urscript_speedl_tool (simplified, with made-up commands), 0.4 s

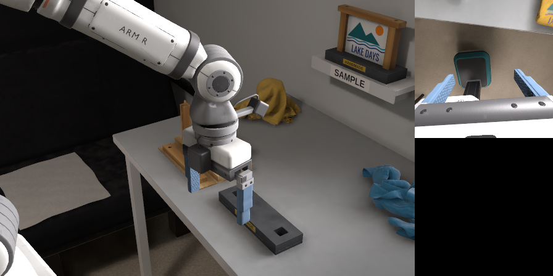R 1 488 659, 0 100 0, 66 0 -75, 110. Base. Camera 796, -2 49 87, 100 3 0

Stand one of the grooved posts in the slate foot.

speedl(in_tool([0.000, 0.000, 0.000, 0.00, 0.00, 0.00]), a=5)
rq_move(0)
set_base([0.176, 0.000, 0.000])
